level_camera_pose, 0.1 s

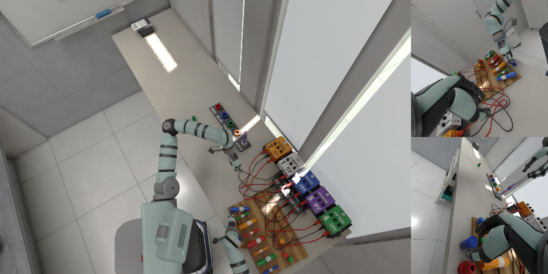R 10 1455 174, 0 100 0, 13 0 99, 35, tips 12 16 104, 18 63 105, 4 63 105. L 39 1288 435, 0 100 0, -61 0 79, 20, tips 12 -23 104, 18 -55 105, 3 -56 105. Base. Camera 1509, -8 90 42, 100 8 0
R502864293500600500513500599035t500500500i500500500m500500500 L510822359500600500439500579020t500500500i500500500m500500500 B500500500

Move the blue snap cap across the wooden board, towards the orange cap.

R502867294500600500513500599030t501504500i500497500m500497500 L510822359500600500439500579021t500501500m500499500
